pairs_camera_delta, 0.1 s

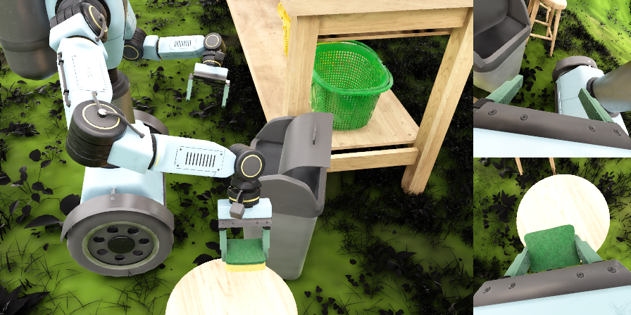R 18 212 995, 1 97 24, -100 2 -5, 77. L -103 -193 1544, -13 95 -27, -98 -16 -12, 110. Camera 1360, 1 -76 -65

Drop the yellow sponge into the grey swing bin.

R: position x=+1 y=-4 z=+5 rotation rx=+0.3 ry=-1.0 rz=-0.8 grip=-1
